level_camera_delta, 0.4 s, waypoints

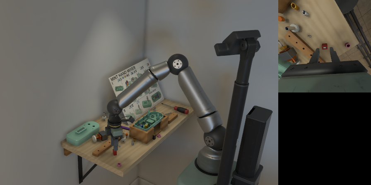R -85 1027 1447, 0 100 0, 36 0 -93, 35. Base. Camera 1080, 2 44 90, 100 -4 0

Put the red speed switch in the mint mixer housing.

R500528499501503500500 B500500500
